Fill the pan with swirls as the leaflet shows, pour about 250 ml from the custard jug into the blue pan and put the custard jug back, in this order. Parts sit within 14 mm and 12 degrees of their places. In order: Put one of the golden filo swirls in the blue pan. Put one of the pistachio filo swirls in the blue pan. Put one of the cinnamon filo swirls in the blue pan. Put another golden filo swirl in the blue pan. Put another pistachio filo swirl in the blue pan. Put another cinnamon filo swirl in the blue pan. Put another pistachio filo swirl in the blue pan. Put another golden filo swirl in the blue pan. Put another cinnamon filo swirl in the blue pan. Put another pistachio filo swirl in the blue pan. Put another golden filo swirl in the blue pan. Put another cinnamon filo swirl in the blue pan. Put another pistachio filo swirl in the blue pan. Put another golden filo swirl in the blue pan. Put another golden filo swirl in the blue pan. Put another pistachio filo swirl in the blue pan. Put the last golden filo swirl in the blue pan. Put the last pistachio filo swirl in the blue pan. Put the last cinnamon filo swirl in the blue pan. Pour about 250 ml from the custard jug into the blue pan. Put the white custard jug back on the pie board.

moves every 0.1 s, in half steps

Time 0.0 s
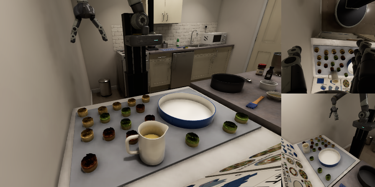C525 R423506466500600500593500537152t500408676i530590678m500590678r470590678e470390539

hold
R500504500
R500514500e500514500
R500528500e503530501
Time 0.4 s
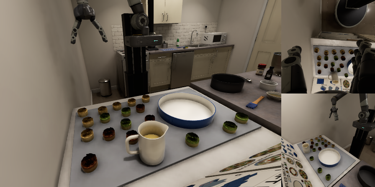C525 R423509466500600500593500537152t500408676i530590678m500590678r470590678e470391539

R500540500e500540500
R502548499e497542499
R500550500e495542498
R500544500e497540499
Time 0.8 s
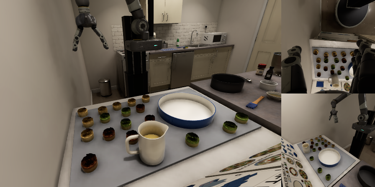C525 R423519466500600500593500537152t500408676i530590678m500590678r470590678e470401539

R500536500e503538501
R503538501e502540499
R501540502e500540500
R500540500e500540500
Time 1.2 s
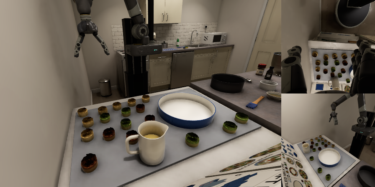C525 R423528466500600500593500537152t500408676i530590678m500590678r470590678e470410539

R500540500e500540500
R500538500e500540500
R500536500e500540500
R500536500e501540502
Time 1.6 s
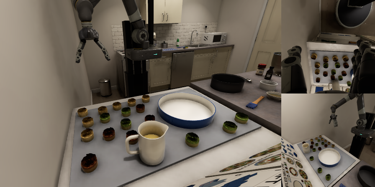C525 R423537466500600500593500537152t500408676i530590678m500590678r470590678e470419539

R500532500e505538502
R500520500e505528502
hold
hold
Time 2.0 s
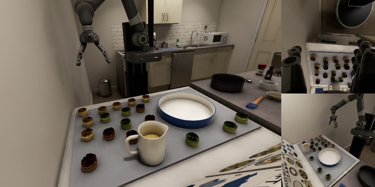C525 R423540466500600500593500537152t500408676i530590678m500590678r470590678e471424539

hold
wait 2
Ri500502499r500502499
Ri500509496r500509496
Ri500517491r500517491
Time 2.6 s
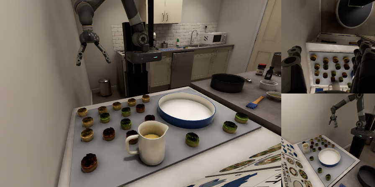C525 R423540466500600500593500537152t500408676i530591678m500590678r470591678e470424539

Ri500523488r500523488
Ri500519488r500519488
Ri500516489r500516489
Ri500506495r500506495
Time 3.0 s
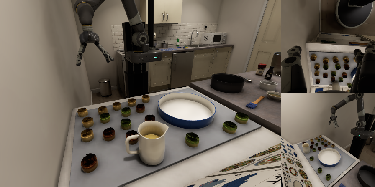C525 R423540466500600500593500537152t500407676i530615665m500590678r470615665e470424539

Ri500507494r500507494
Ri500505496r500505496
R507498497t500507500i500506494m500494500r500506494
R527496487t500512500m500488500
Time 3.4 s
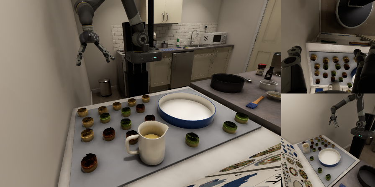C525 R423540466500600500593500537152t500408676i530621661m500590678r470621661e471424539

R553494476500502500500t500511500i500503497m500489500r500503497
R579490466t500509499m500490499
R593486464500502500500t500507499m500490499
R600486465500502500500t500507500m500489500
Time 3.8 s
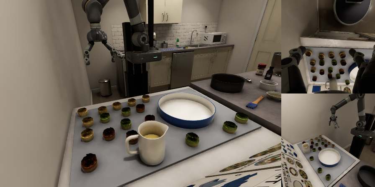C525 R440538459500600500593500535127t500422676i530625657m500573678r470625657e477423539

R604488468500504500500t500507500m500488500
R604488475t500507500m500488500
R606486480499502498500t500508500m500488500
R606486485t500508500m500488500
